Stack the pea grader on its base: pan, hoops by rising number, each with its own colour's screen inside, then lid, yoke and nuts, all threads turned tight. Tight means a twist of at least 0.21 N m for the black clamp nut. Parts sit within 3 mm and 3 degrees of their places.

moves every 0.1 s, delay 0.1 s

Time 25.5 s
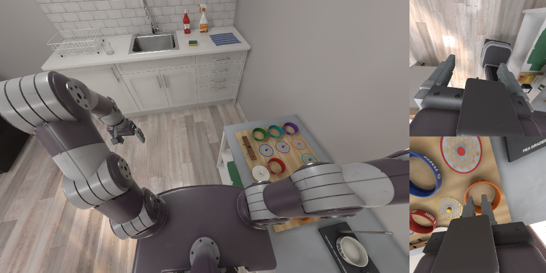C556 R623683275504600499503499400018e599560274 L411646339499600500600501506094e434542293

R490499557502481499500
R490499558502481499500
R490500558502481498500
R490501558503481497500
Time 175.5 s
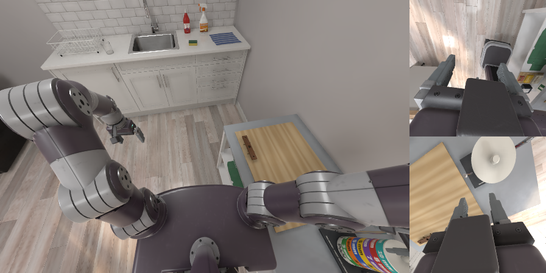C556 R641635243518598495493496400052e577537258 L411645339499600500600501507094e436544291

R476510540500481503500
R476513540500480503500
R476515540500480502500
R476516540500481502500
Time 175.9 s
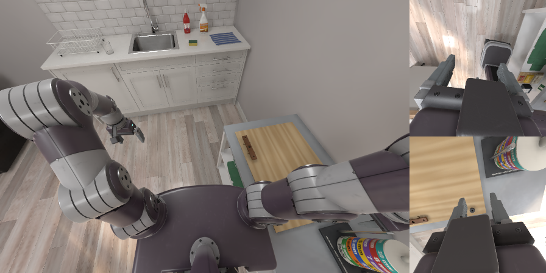C556 R630640262515599499525495403052e571535265 L411645339499600500600501507094e436544291

R476516540500481502500
R476517539500480502500
R477518539500480502500
R477518539500480502500
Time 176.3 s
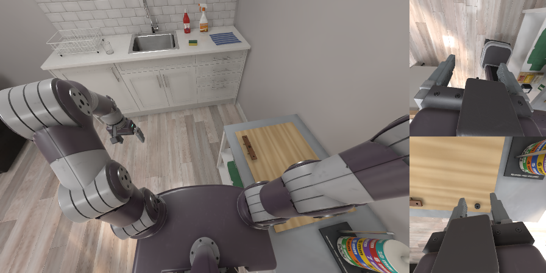C556 R621646277513599501548495413052e571535269 L411645339499600500600501507094e436544291

R476517539500481502500e503508518
R475517539500481503500
R476517539500481503500
R476518539500480502500
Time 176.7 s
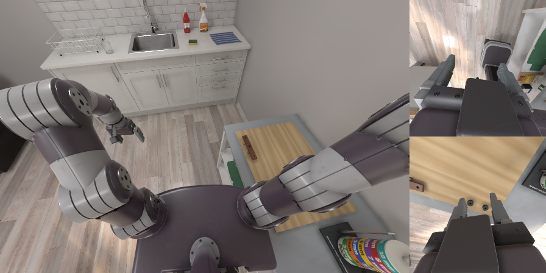C556 R611653293509600503571495430052e573537277 L411644339499600500600501507094e436543291

R476518539500480502500
R476517539500480502500
R476518538500481502500
R476518539500481501500
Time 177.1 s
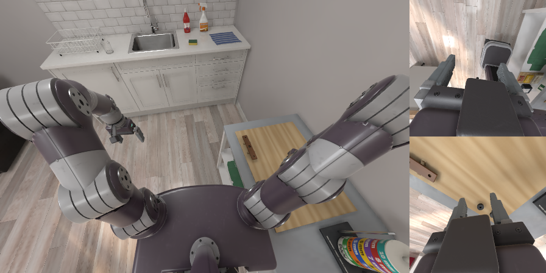C556 R602661310506600503588497453052e575541289 L411644339499600500600501507094e436544291

R475518538499480501500
R475518538499480502500
R476518538500480502500
R476517538500480502500
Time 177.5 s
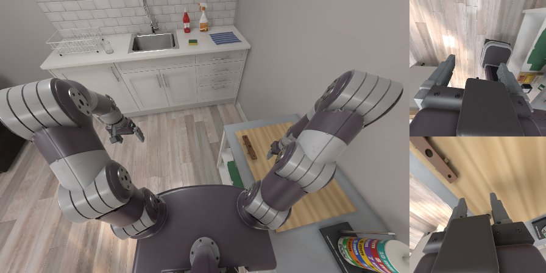C556 R591669328503600502599498483052e573549306 L411644339499600500600501507094e436544290

R475518539499481501500
R475518539499482501500
R475520538500484501500
R477522537500489501500
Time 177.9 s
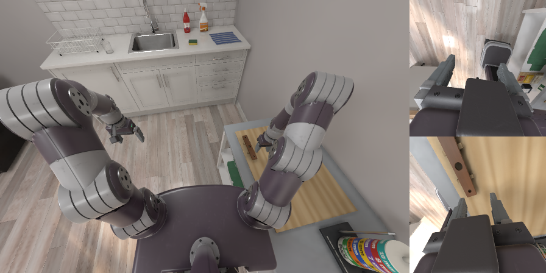C556 R582676342501600500600499508052e569556316 L411644339499600500600501507094e436543290

R481522530500493501500
R488519519
R494514509
hold
